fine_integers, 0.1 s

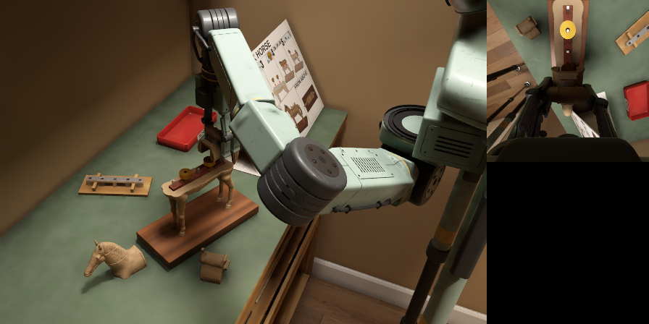R 603 55 212, -1 -1 -100, 93 -38 0, 53. Base. Camera 228 809 792, 31 -74 -60, -91 -41 2
60323,5473,21199,26078,17494,-155,5337,0,0,0

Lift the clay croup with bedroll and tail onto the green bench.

61350,4978,22156,26062,16550,-1391,4368,-12,-4,1
